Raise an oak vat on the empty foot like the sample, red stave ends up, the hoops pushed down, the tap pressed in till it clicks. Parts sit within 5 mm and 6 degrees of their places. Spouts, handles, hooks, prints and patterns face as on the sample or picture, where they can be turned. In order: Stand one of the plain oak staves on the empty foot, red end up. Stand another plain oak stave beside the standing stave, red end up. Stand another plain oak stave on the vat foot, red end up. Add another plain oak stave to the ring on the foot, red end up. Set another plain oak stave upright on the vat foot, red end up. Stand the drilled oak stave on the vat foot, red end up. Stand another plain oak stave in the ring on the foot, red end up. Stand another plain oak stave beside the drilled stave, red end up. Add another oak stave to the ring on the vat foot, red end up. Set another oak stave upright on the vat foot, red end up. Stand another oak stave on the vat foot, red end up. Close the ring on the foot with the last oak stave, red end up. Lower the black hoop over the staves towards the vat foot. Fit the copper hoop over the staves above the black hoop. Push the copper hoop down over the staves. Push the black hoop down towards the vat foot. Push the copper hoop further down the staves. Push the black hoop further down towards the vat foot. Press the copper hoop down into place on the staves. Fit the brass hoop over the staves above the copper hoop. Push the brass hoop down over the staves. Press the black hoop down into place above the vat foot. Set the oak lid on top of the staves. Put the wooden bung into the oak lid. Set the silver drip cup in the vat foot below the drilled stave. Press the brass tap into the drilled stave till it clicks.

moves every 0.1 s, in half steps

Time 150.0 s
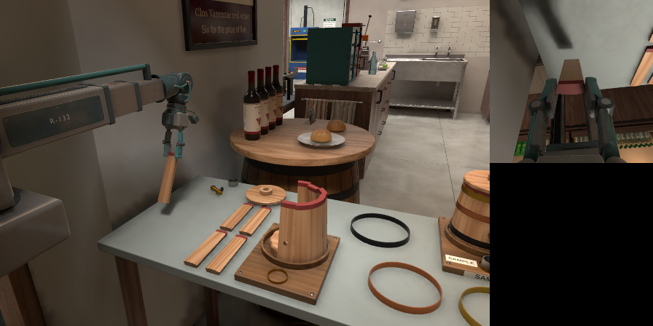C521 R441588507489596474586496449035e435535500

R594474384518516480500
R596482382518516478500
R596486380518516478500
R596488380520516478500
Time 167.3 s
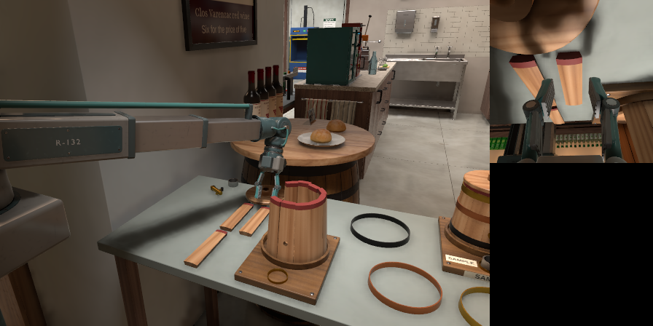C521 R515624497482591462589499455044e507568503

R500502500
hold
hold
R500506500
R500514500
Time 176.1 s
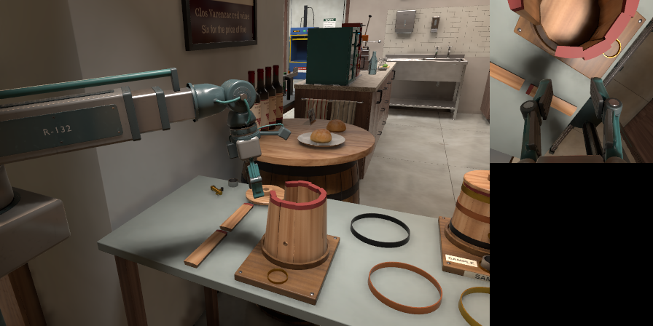C521 R504587437516599497519494402048e472533429

R420570542466436532500
R432594564468432536496
R440606578470432540500
R444610584474432542500
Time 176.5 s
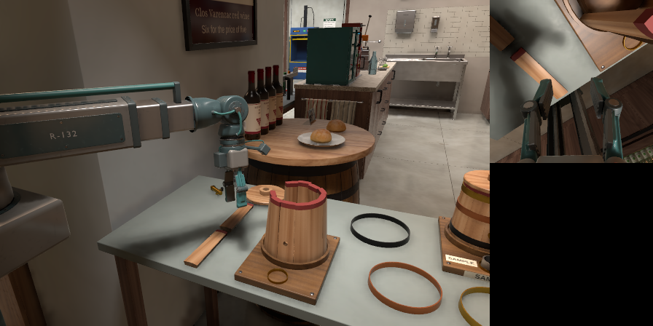C521 R492601445501598481556484419047e469544444

R446612586476434546500
R448608584480436546500
R456592570484448542500
R466570552490460532500
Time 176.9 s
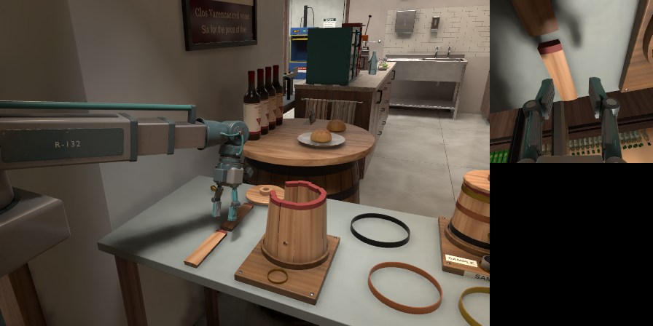C521 R483619459486593466585493447044e471562464

R478540530494476520500
hold
hold
hold
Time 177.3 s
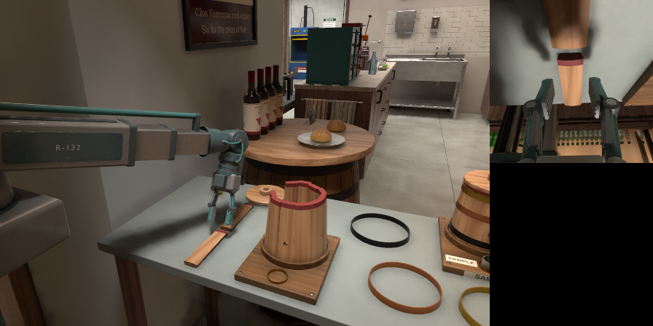C521 R480624463482590461590500457044e471568470

hold
R500506500
R500516500
R500530500
R500542500
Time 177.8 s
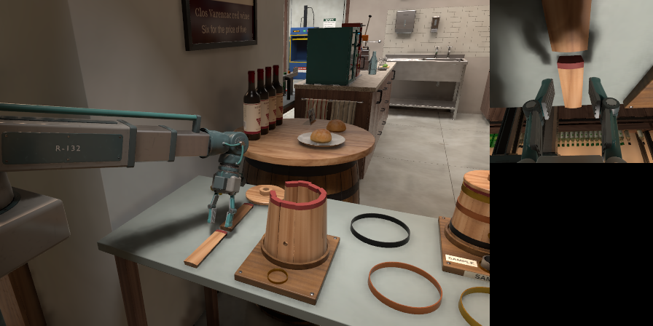C521 R480626463482591462590500456044e471569470

R500544500
R500538500
hold
R500512500
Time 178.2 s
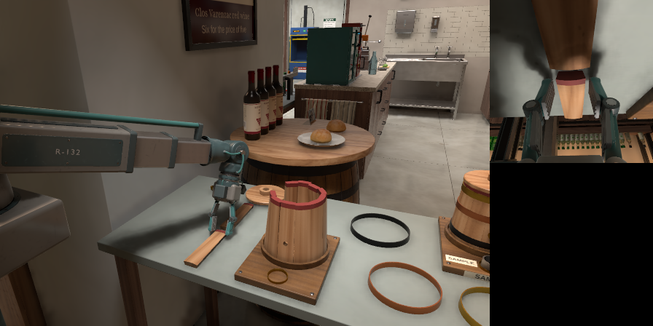C521 R480633463482591462590500456044e471575470

hold
hold
R500500500502500500490
hold
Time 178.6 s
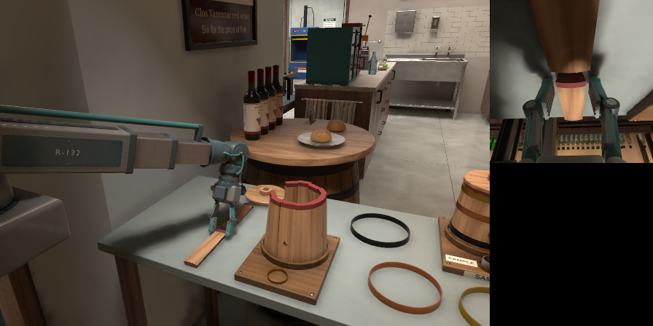C521 R480633463482591462590500456044e471575470

hold
hold
hold
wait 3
R500498500
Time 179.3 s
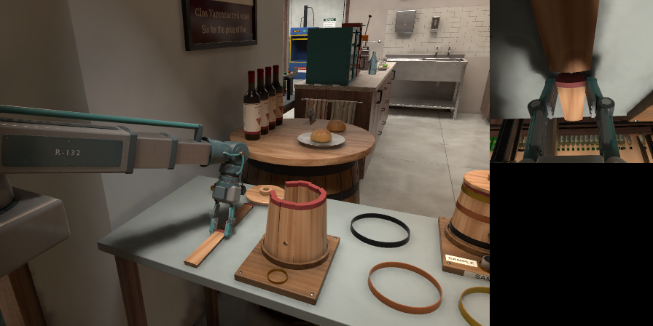C521 R480633463482591462590500456036e471575469

R500486498
R498470496
R494446490
R490428482
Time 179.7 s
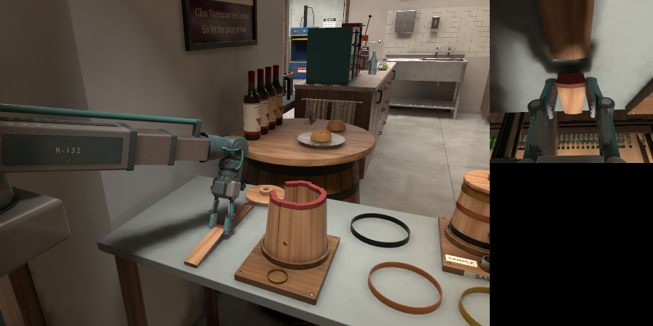C521 R480628462482591463590500456036e471571469

R486416472
R482414464
R478418456
R476424450
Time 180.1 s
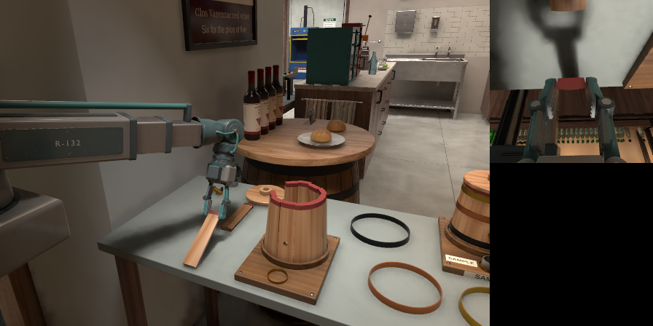C521 R477613456482591463590500456036e468559463

R474438450
R476450452
R480464460
R486474470
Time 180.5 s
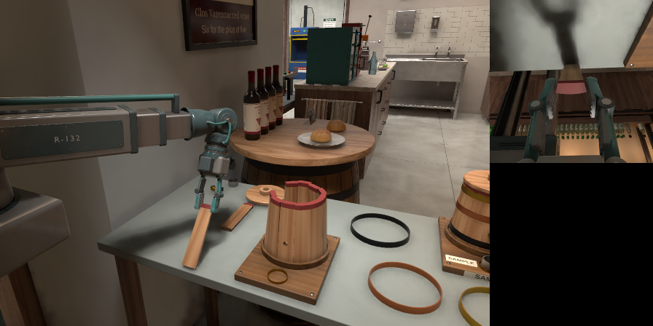C521 R473605448482591463590500456036e463551456

R492486482
R496494492
hold
R500498500498500500490
R500500500498500500490
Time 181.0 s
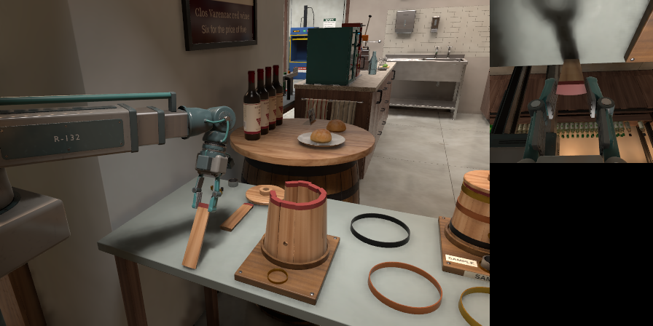C521 R472604447482591462590500456036e462550454

R500500500500500500490
hold
hold
hold
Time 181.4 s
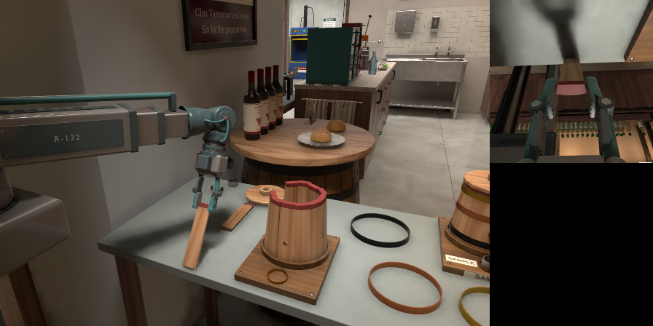C521 R472604447482591462590500456035e462550454

hold
hold
R500484498502504496500
R502466498504508492500
R508440496506520480500
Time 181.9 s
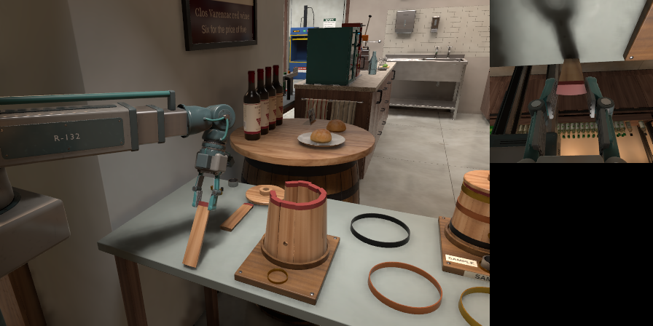C521 R472602447483591463589499455035e461548453

R516426496506532470500
R532426502506552458500
R548438510504572450500
R560452516504588444500
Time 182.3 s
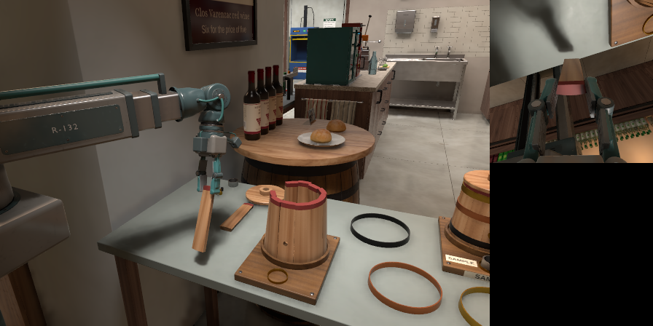C521 R477590447494595470573483433035e459537450

R568464520506596444500
R570472520508600444500
R572482520510602448500
R574488522514604450500
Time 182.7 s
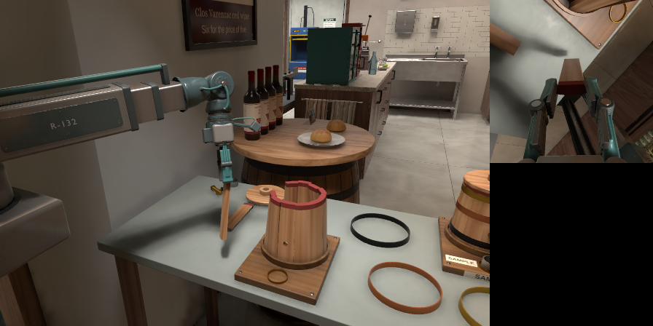C521 R488585450509596473518472406035e462532452

R574492522516606454500
R576494522518608458500
R576496522520608462500
R576498524520600468500
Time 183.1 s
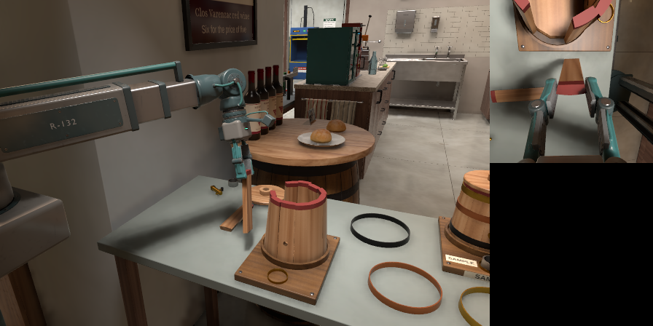C521 R501584454516595474454484413035e470531455

R574500524518590472500
R566502524514568482500
R556504522508546488500
R536504516504524496500
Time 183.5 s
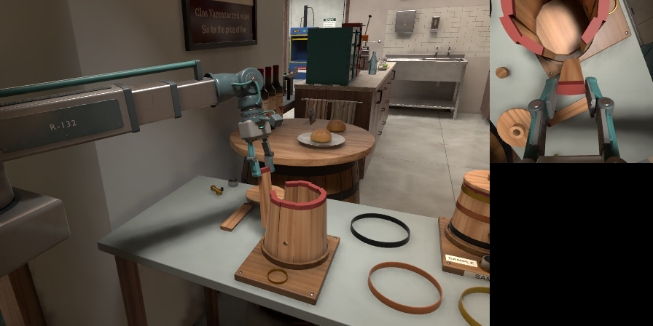C521 R512584458517595475420499440035e481531459

hold
R504500502
R500500500500500498500
hold
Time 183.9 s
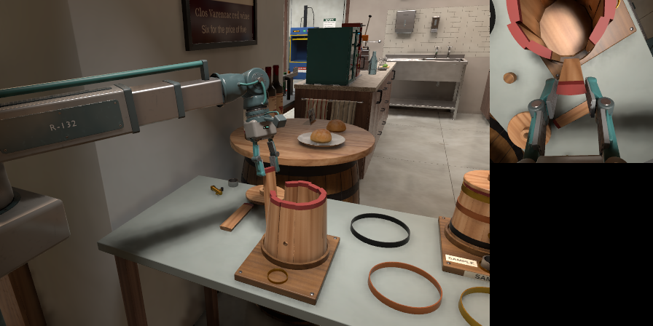C521 R514584459517595475417500444035e484531460

hold
hold
R502504500
R508508502
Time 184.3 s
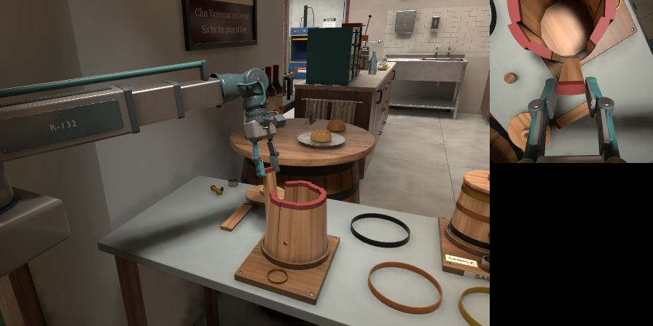C521 R515584459518595475417501444035e483532460

R514516502
R518524504500500502500
R516528502502500502500
R512528498504500504500
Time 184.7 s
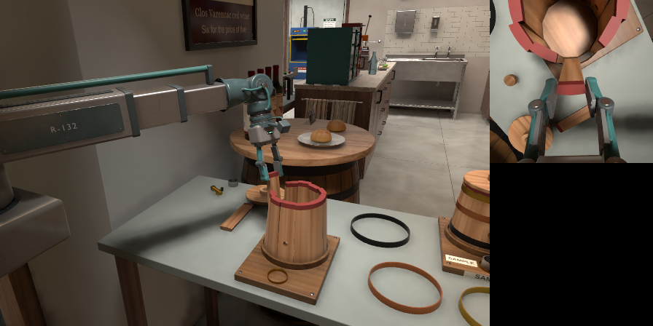C521 R517588459517596476417500444035e486535460

R510524492508500506500
R510522486512500508500
R512518484512500508500
R510514486510500506500
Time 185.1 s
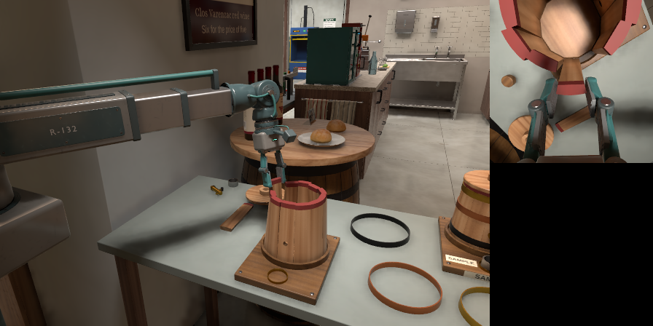C521 R519592457513597481417500444035e489537456

hold
hold
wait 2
R500500500500500500513
hold
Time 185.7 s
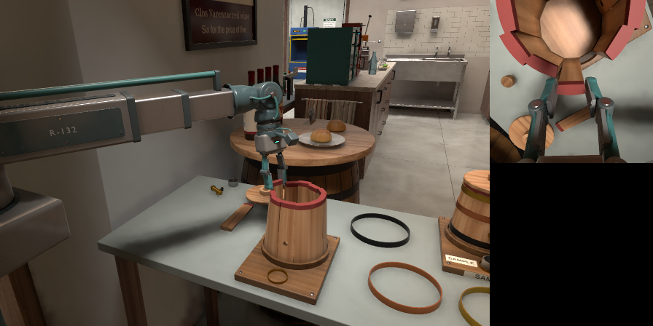C521 R520593457512598483417500444035e491538454

hold
hold
hold
hold
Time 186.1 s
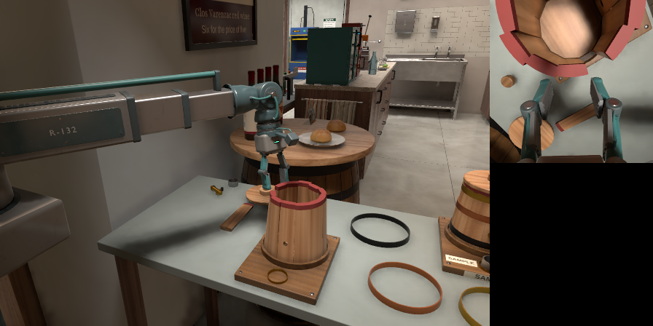C521 R520593457512598483417500444048e491538454

R500492500
R500476500
R494464514498488504500
R484462540494464512500
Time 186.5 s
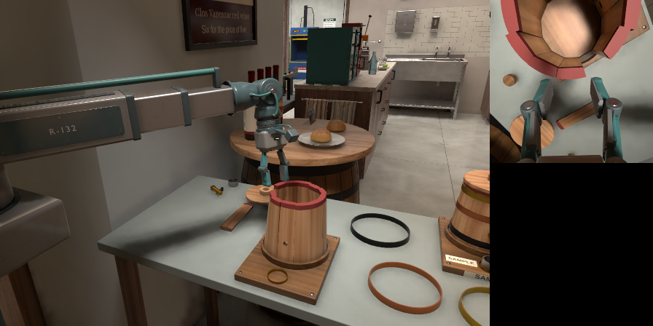C521 R519590457512598483418500443048e491535455

R472476568488436522500
R466498592484412532500
R462524602482398538500
R462548602484392542500
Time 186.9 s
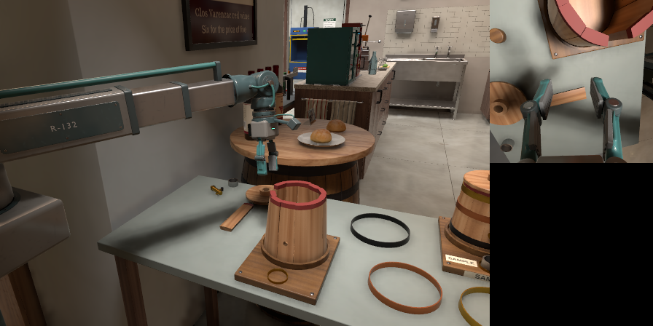C521 R514588470505598479451484414048e491534469

R462568596488390546496
R464584588490390548500
R466594584494390550500
R466600582496390552500
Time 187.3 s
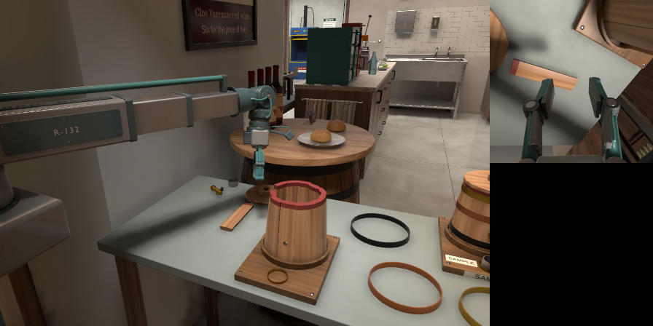C521 R508601486495596471517473405044e491545486

R468600582500390554500
R468600582502392556500
R470590574504402552500
R476576562504420544500
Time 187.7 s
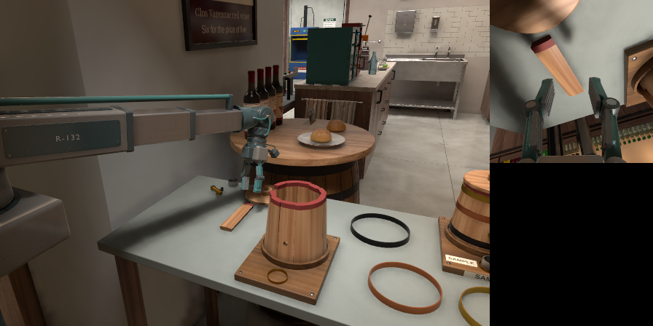C521 R503617499485592464575487436044e493562502

R482552542504444532500
R490528524504470518500
hold
hold
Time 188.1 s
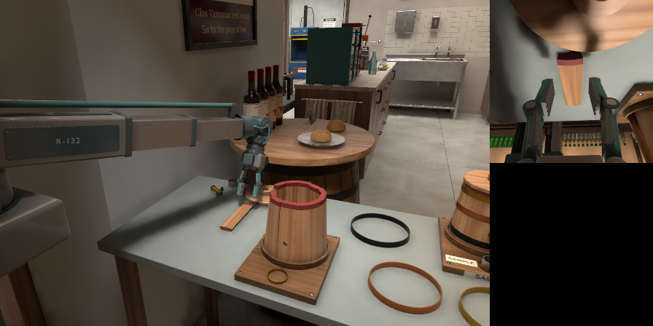C521 R500624505481590462590500456044e493569509

R500500500
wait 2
R500506500
R500516500
R500530500
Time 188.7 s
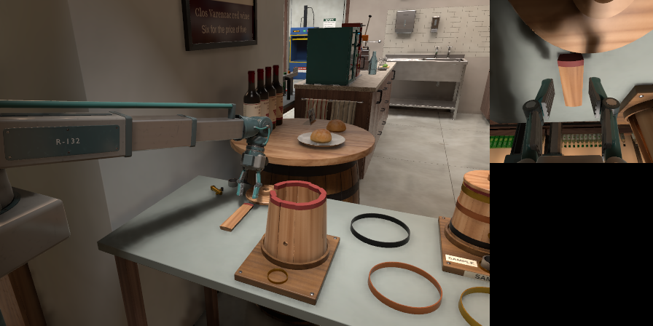C521 R500625505481591462590500456044e493569509

R500542500
R500544500
R500538500
R500524500
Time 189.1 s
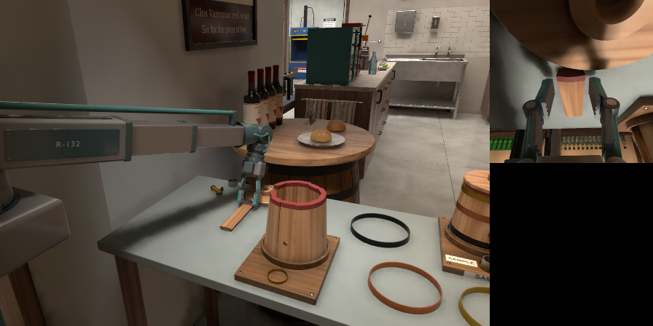C521 R500632505481591462590500456044e493575509

hold
hold
R500500500500498500490
hold
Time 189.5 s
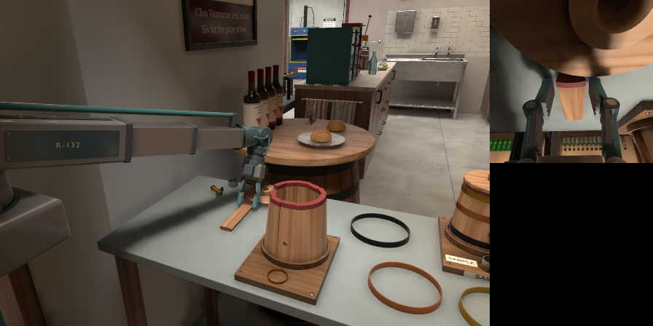C521 R500633505481591462590500456043e493576509

hold
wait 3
R500498500
R500486498
R498470494
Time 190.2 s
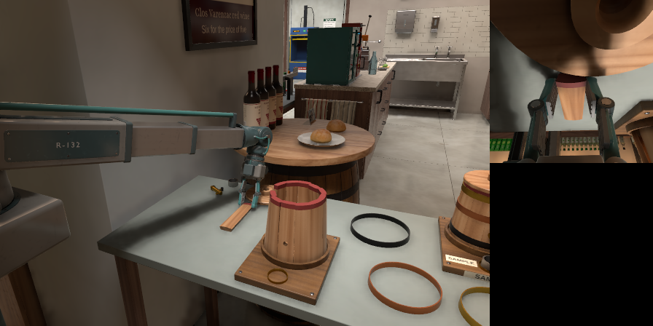C521 R500633505481591462590500457036e493576509

R494446488
R490428482
R486416474
R482414464
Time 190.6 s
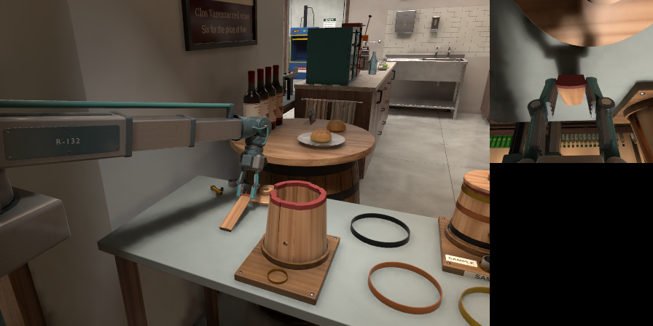C521 R499622502482591462590500457036e492567506

R478418456
R476424450
R476438448
R476450452
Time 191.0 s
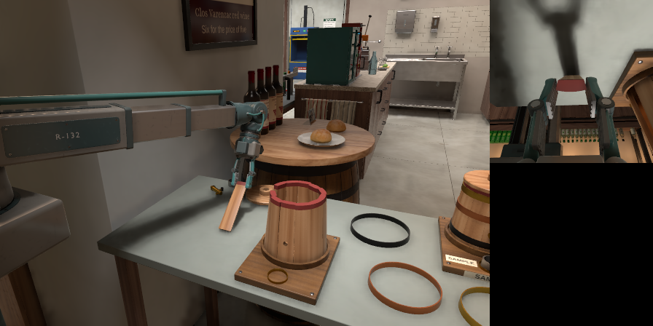C521 R495609494482591462590500457036e487555499

R480464460
R486474470
R492484482
hold
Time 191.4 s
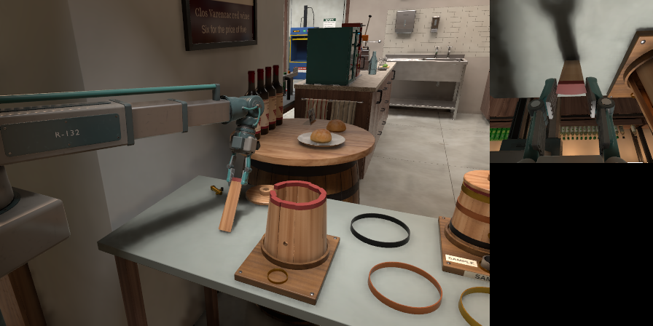C521 R492604488482591462590500457036e484551493

hold
R500500500498500500490
R500500500500500500490
R500500500500500500490
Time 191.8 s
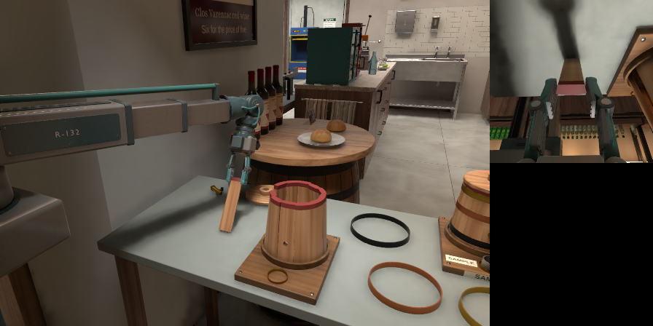C521 R492604488482591462590500457036e484551493

hold
hold
hold
R498490494504502496500
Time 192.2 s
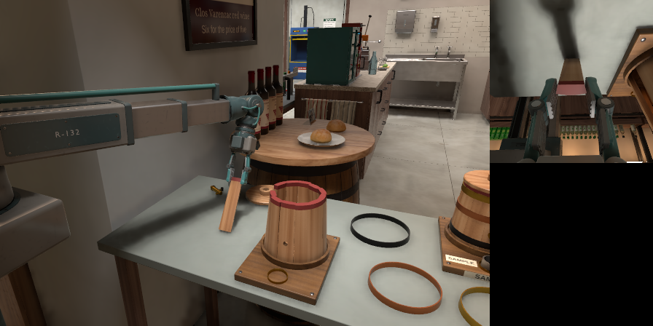C521 R492604488482591462590500457035e484551493

R494478488508506490500
R488454472516510480500
R484436460522516470500
R482428444528526462500
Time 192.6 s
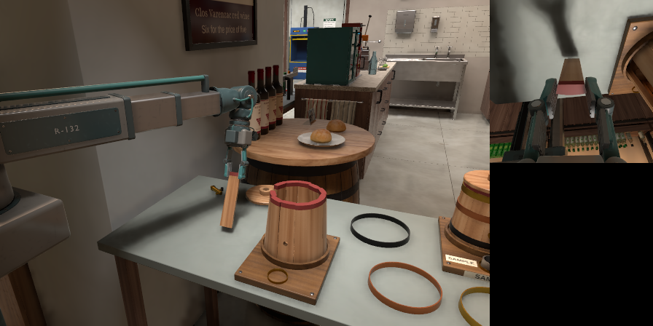C521 R491596484491595472587494451035e479543485

R484432434530540456500
R492444424532558450500
R500456418534574448500
R508468414534586450500
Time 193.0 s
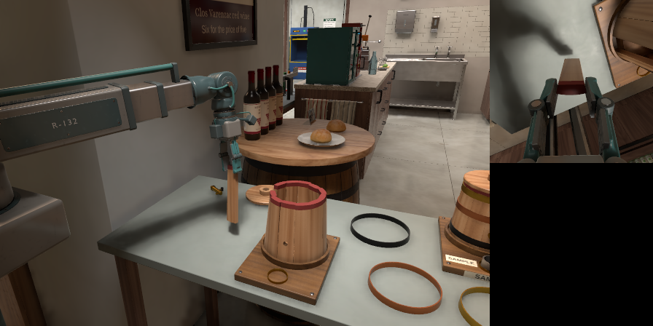C521 R489587471512599490562485423035e464533464

R516478418534594456500
R528486426530602466500
R542492436526608474500
R554498446520608482500
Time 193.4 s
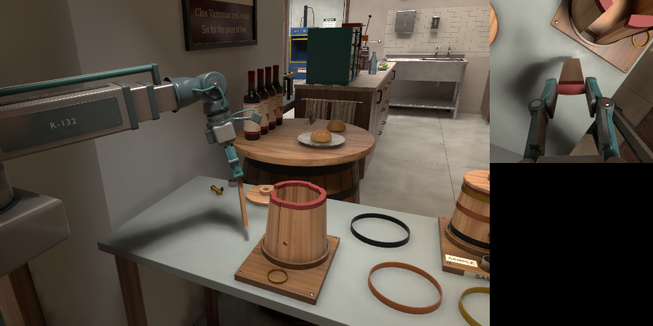C521 R494584459527596495505493400035e458532448

R560502454516604488500
R560504462510582494500
R554506470506558496500
R536504480502532498500
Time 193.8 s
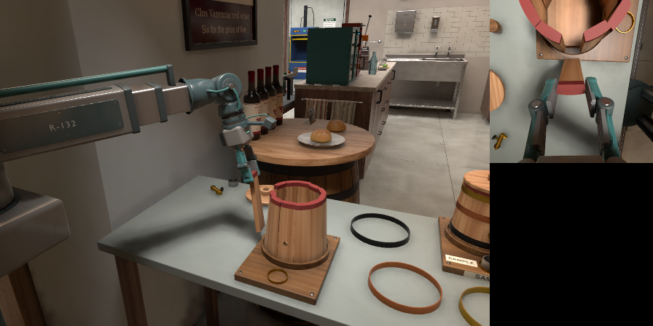C521 R504585452527595488461500408035e466533447

hold
hold
hold
hold
R504504498
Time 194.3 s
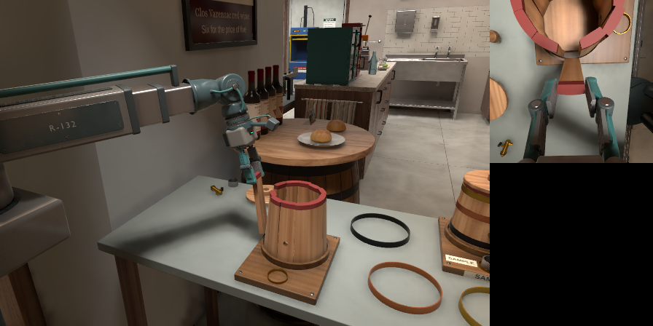C521 R505585452527595487457500410035e468533446

R510506496
R518510492
R522516492502500500500
R520522492502500502500
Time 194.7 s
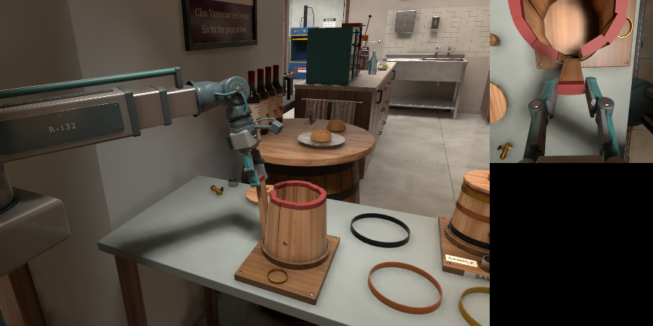C521 R508587451527595488457500410035e470534446

R516526492504500504500
R516524492504500508500
R518520490506498512500
R516516492506498514500
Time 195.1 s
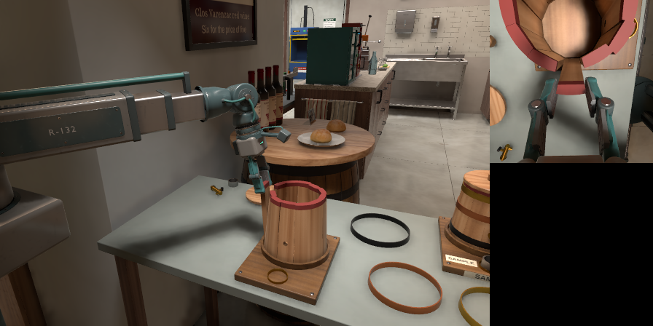C521 R511591449522597490458501409035e475537444

R514512492506500512500
hold
hold
hold
